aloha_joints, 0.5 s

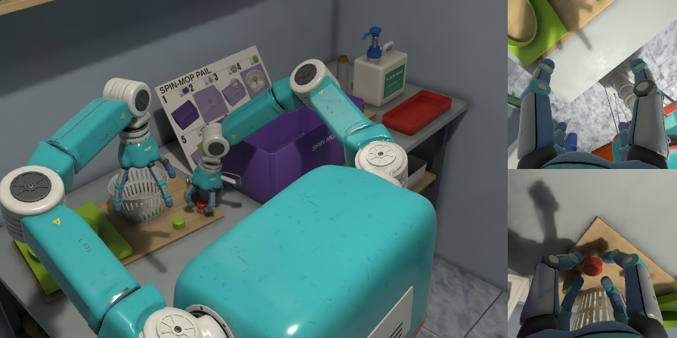R joints 96 53 -113 85 -79 41 157, 578 -256 40, 26 12 -96, 31 93 20, 42, tips 0 -28 123, 28 0 123, 0 28 123, -28 0 123. L joints 111 28 -73 77 -70 97 -15, 445 0 288, 0 0 -100, 0 -100 0, 126, tips 0 73 123, 73 0 123, 0 -73 123, -73 0 123. Torso joints 386. Base. Camera -383 535 961, 57 -60 -55, -75 -66 -5
[1.938, 0.484, -1.267, 1.351, -1.230, 1.693, -0.264, 1.00, 0.000, 0.073, 0.123, 0.073, 0.000, 0.123, 0.000, -0.073, 0.123, -0.073, 0.000, 0.123, 1.680, 0.931, -1.979, 1.491, -1.384, 0.721, 2.739, 0.33, 0.000, -0.028, 0.123, 0.028, 0.000, 0.123, 0.000, 0.028, 0.123, -0.028, 0.000, 0.123, 0.386, 0.000, 0.000, 0.000]

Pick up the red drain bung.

[1.938, 0.484, -1.267, 1.351, -1.230, 1.693, -0.264, 1.00, 0.000, 0.073, 0.123, 0.073, 0.000, 0.123, 0.000, -0.073, 0.123, -0.073, 0.000, 0.123, 1.671, 0.924, -1.981, 1.482, -1.388, 0.714, 2.740, 0.19, 0.000, -0.018, 0.123, 0.018, 0.000, 0.123, 0.000, 0.018, 0.123, -0.018, 0.000, 0.123, 0.386, 0.000, 0.000, 0.000]
